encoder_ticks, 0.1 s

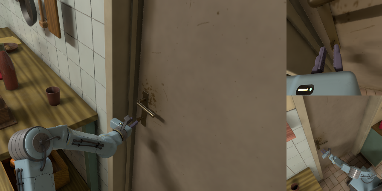R joints -67 39 -56 114 35 -48 -148, 653 207 931, 100 1 0, 1 -100 -6, 21. Torso joints 302. Base. Camera -29 -312 1660, 68 48 -56, 61 -79 7
1282,2492,1406,3351,2445,1497,364,21,302,0,0,2048

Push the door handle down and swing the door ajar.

1252,2402,1392,3383,2449,1515,377,21,302,0,0,2048
